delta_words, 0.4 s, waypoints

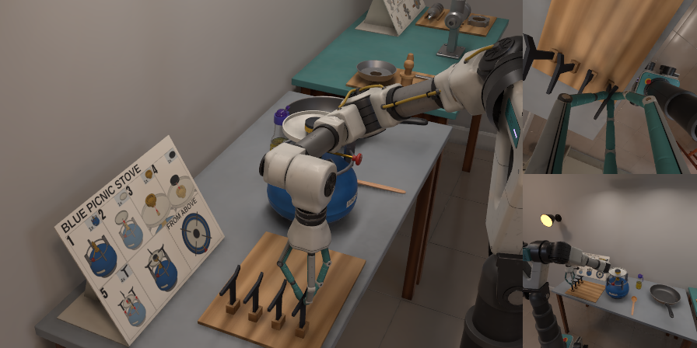R 101 980 1076, 0 100 0, 91 0 -42, 1, tips 0 -9 198, 4 4 198, -4 4 198. Base. Camera 1089, 1 53 85, 100 -1 0

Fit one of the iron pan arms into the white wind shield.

R left 3 up 91 away 23 ccw 15 open 31t500523490i476479485m524481486 B500500500
